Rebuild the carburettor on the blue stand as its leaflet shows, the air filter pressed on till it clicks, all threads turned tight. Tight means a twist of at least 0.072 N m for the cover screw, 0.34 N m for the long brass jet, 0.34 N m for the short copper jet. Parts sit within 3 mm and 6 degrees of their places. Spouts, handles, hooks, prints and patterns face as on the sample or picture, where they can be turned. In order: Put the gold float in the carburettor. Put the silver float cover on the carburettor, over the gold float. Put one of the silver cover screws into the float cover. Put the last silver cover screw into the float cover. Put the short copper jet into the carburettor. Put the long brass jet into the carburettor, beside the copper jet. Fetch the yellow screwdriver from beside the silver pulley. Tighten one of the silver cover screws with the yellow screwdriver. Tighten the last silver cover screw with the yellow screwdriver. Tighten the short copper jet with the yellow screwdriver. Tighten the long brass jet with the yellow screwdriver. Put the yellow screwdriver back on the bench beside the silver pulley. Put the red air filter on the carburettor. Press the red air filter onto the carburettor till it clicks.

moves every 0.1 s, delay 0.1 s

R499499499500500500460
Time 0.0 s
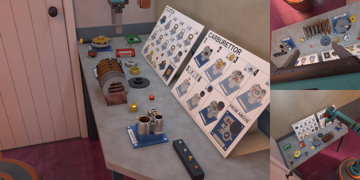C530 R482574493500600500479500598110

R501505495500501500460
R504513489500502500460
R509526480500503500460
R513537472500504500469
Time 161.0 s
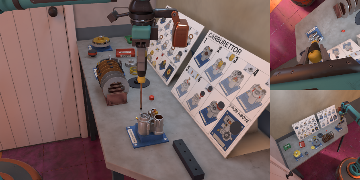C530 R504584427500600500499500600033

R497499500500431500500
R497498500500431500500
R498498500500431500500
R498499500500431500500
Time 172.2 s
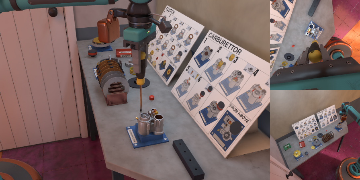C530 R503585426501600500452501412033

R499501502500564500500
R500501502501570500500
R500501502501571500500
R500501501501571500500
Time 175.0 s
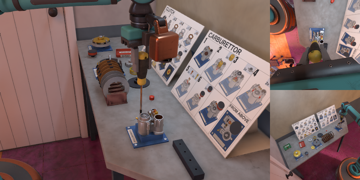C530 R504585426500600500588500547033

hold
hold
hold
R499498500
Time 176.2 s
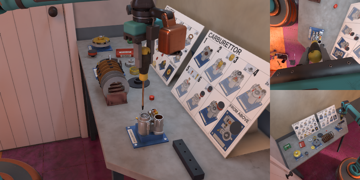C530 R505581427500600500577500564033

R522499507500462500500
R510499504500449500500
R501499502500439500500
R498499502500435499500
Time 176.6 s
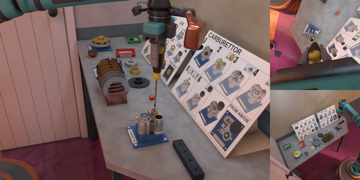C530 R516582430500600500542500591033

R498499501500434500500
R498500501500434500500
R497499500500434500500
R497499501500434500500
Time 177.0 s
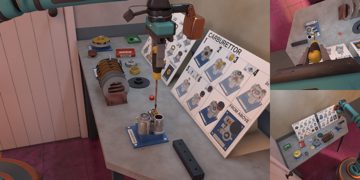C530 R515582430500600499468501595033

R497499500500434500500
R498500500500434501500
R498500500500434501500
R498499500500434501500
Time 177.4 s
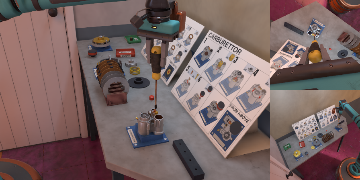C530 R515582430501600500416501554033

R498499499500434500500
R498499499500434500500
R498499499500434500500
R499499499500438500500
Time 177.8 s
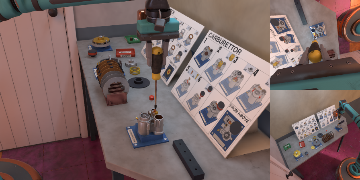C530 R515583430500600500404500471033

R499499499500455500500
R499500499
R499502500
R499504501
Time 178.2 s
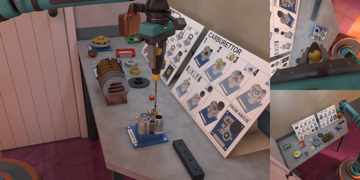C530 R515583429500600500436501423033

hold
hold
R499500500500500500500
hold
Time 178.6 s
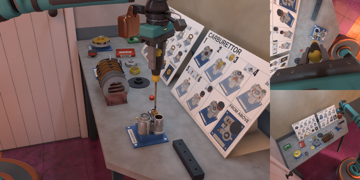C530 R515584429500600500437500423033

hold
R499500501500522500500
R499500502500545500500
R499500502500564500500
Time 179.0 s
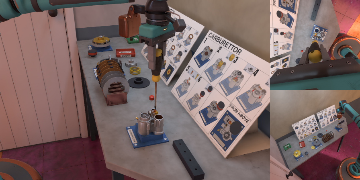C530 R515584429500600500434500425033

R499500502500569500500
R499500501500570500500
R500500501501570500500
R500500501501571500500
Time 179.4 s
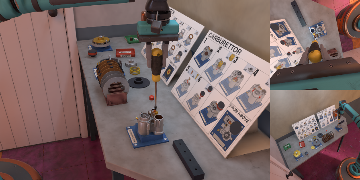C530 R515584430500600500400500500033

R500500501501571500500
R500500502500571500500
R500500502500570500500
R500500501500570500500
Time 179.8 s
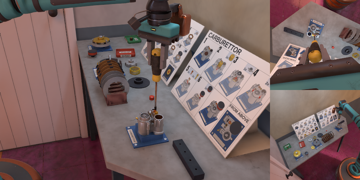C530 R515584430500600500432500573033

R500500501501570499500
R500500500501570499500
R500499500500571499500
R500499500500571500500
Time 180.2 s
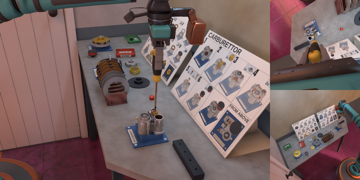C530 R515584430500600500505500600033

R500499500500567499500
R499496500500546499500
R499494501500519499500
R499493501500483499500
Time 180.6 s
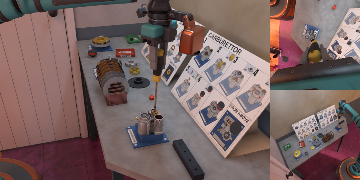C530 R516584430500600500568500574033

R498495501500456500500
R498497501500438500500
R498498502500433500500
R498499502500432500500
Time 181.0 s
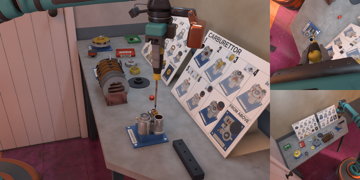C530 R516583430500600499526501597033

R497499501500432500500
R497499501500431500500
R497498500501431500500
R497498500500431500500
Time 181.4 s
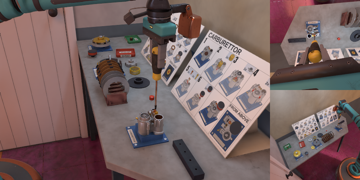C530 R515583430500600499449501586033

R497499500500431500500
R498499500500431500500
R498499500500431501500
R498499499500431501500
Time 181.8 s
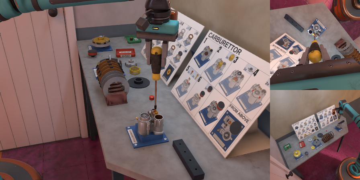C530 R515583430501600500403501523033

R498499499500431500500
R498498498500431500500
R499498499500435500500
R499499499499453500500
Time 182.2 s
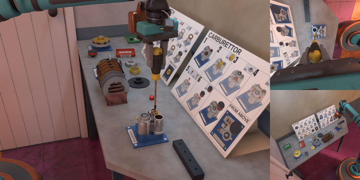C530 R514583429500600501416501446033

R499501500
R499502500
R499503500
hold
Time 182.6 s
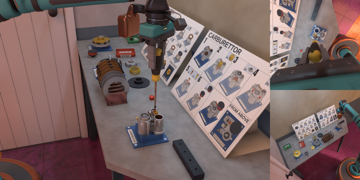C530 R514584429500600500437500423033

R499501500500499500500
hold
hold
hold
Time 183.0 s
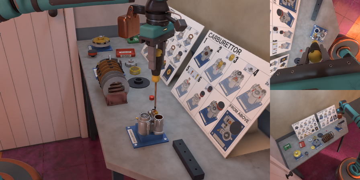C530 R514584429500600500437500422033

R499500501500523500500
R499500502500546500500
R499500502500564500500
R499500502500569500500
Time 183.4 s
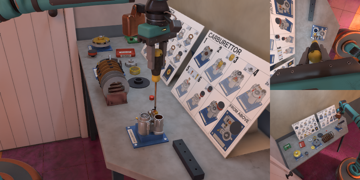C530 R515584429500600500417500444033

R499500502501570499500
R500500502501571499500
R500500502500570499500
R501500501500570500500
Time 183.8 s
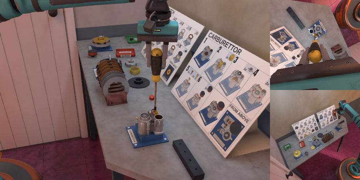C530 R515584430500600500402500521033

R501500501500570499500
R500500500501570499500
R500500500500570499500
R500500500500570499500
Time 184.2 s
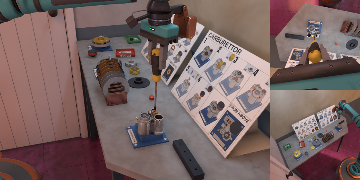C530 R515584430500600500447500585033

R500500500500571499500
R500499500500571499500
R500499500500570499500
R500499500500566500500
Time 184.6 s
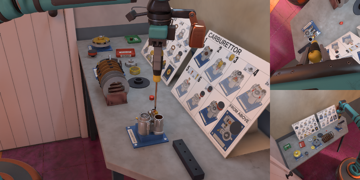C530 R516584430500600500526500596033

R499496500500546500500
R499494500500519499500
R498493501500483499500
R498495501500456499500
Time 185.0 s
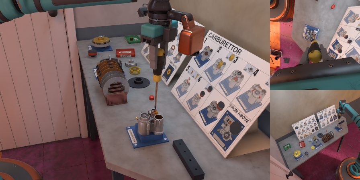C530 R516583429500600500568500574033

R498497502500438500500
R498499502500433500500
R498498502500431500500
R497499501500432500500
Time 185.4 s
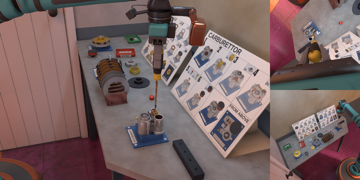C530 R516583430500600500507500600033

R497498501500431500500
R497499500500431500500
R497499500500431500500
R498499500500431500500
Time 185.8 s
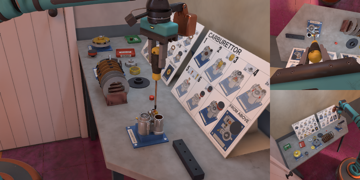C530 R515583430500600500433500574033

R498499500500431500500
R498498500500431500500
R498498499500431500500
R498498499500431500500
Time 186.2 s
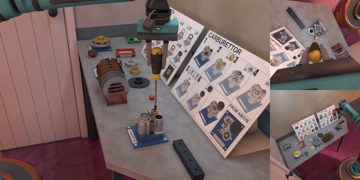C530 R515583430500600500400500503033

R499499499500431500500
R499499499499435500500
R499500499499454500500
R499501500499475500500
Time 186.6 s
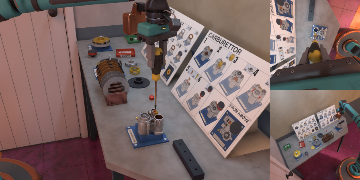C530 R515583429501600500427501431033

R499502500
R499503501
R499502500
hold
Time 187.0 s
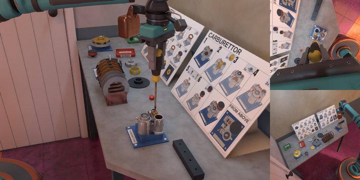C530 R515584429500600500437500422033

hold
R499500501500522500500
R499500501500545500500
R499500502500564500500
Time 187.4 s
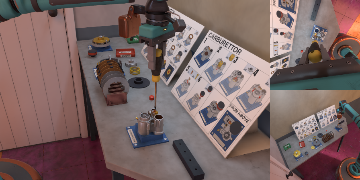C530 R515584429500600500429500429033

R499500502501569500500
R499500502501570500500
R500500502501570500500
R500500502501571500500
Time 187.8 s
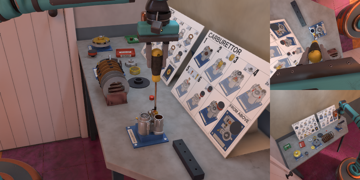C530 R515584430500600500400500500033

R500500502500571500500
R500500501500571499500
R500500501500570499500
R500500500501570499500
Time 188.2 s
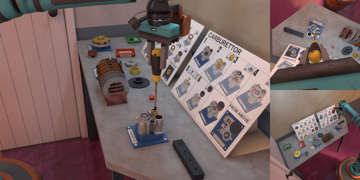C530 R515584430500600499432500573033

R500500500501570499500
R500500500500570499500
R500499500500570499500
R500499500500571499500
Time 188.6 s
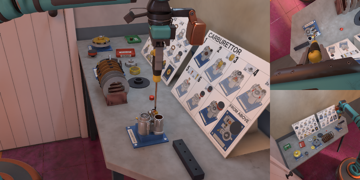C530 R515584430500600500505500600033

R500499500500567499500
R500496500500546499500
R499494501500519499500
R499493501500483499500
